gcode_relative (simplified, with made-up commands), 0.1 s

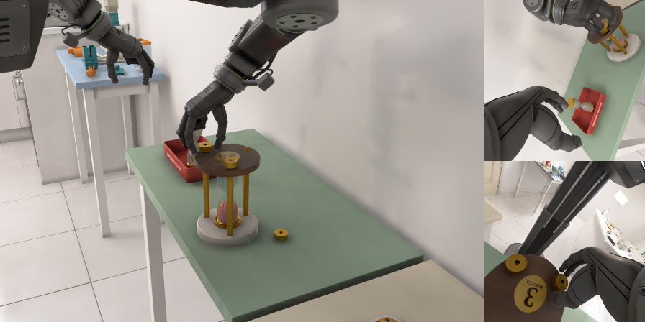R 419 -54 175, 0 0 -100, -92 40 1, 35, tips 12 15 105, 20 63 106, 6 63 105, -8 34 56, -18 33 50. L 437 208 244, 20 24 -95, -77 64 0, 50, tips 13 -7 105, 20 -71 106, 5 -70 105, -8 -34 56, -18 -32 50. Base. Camera -127 -685 533, 65 63 -42, 70 -71 1

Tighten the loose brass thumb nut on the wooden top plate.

T1 G91 G1 X0.0 Y0.0 Z0.0 A0.0 B0.0 C0.0 S34.9
T2 G91 G1 X0.0 Y0.0 Z0.0 A0.0 B0.0 C0.0 S50.5
